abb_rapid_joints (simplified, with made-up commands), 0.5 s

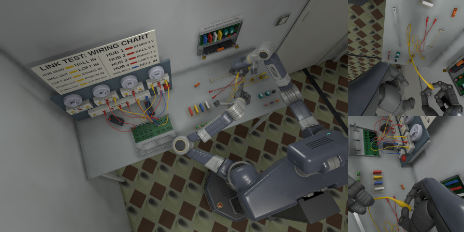R joints 4 85 -33 55 55 -104 -13, 595 -45 392, -15 -11 -98, 63 75 -18, 0, tips 18 35 106, 19 56 108, 6 45 63, -11 43 56, -22 42 51. L joints 33 81 -65 113 67 -68 -135, 507 -22 423, 77 -63 -1, 17 20 97, 16, tips 15 -25 124, 16 -68 125, 6 -43 75, -10 -40 66, -22 -39 59. Torso joints 691. Base. Camera 90 488 1474, 34 -10 -93, -34 -94 -3
T_ROB_R: MoveAbsJ [4.4,84.6,-32.7,55.1,54.8,-103.9,-13.4], v10, fine, tool0;
T_ROB_R: g_MoveTo 0.4;
T_ROB_R: Set_thumb [18.1,35.1,105.8];
T_ROB_R: Set_index [18.9,55.7,107.6];
T_ROB_R: Set_middle [6.3,45.5,62.6];
T_ROB_R: Set_ring [-10.5,42.6,55.6];
T_ROB_R: Set_little [-22.2,41.8,50.8];
T_ROB_L: MoveAbsJ [33.0,81.1,-64.8,112.9,67.1,-67.8,-134.6], v10, fine, tool0;
T_ROB_L: g_MoveTo 15.5;
T_ROB_L: Set_thumb [15.2,-25.2,124.2];
T_ROB_L: Set_index [15.6,-68.0,125.2];
T_ROB_L: Set_middle [6.4,-43.4,74.5];
T_ROB_L: Set_ring [-10.1,-40.3,65.8];
T_ROB_L: Set_little [-21.6,-38.9,59.3];
Set_torso [690.7];
Set_base [0.0,0.0,0.0];

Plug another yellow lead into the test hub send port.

T_ROB_R: MoveAbsJ [4.5,84.6,-32.7,55.2,54.8,-104.0,-13.4], v10, fine, tool0;
T_ROB_R: g_MoveTo 0.1;
T_ROB_R: Set_thumb [19.1,45.4,101.6];
T_ROB_R: Set_index [21.6,42.7,97.8];
T_ROB_R: Set_middle [6.3,45.5,62.7];
T_ROB_R: Set_ring [-10.8,42.8,55.3];
T_ROB_R: Set_little [-21.7,41.8,50.7];
T_ROB_L: MoveAbsJ [31.1,78.7,-66.9,102.8,66.8,-63.3,-142.8], v150, fine, tool0;
T_ROB_L: g_MoveTo 15.6;
T_ROB_L: Set_thumb [15.1,-25.1,124.2];
T_ROB_L: Set_index [15.4,-68.3,125.2];
T_ROB_L: Set_ring [-10.2,-40.3,65.4];
T_ROB_L: Set_little [-21.4,-38.9,59.1];
Set_base [0.1,0.0,0.0];
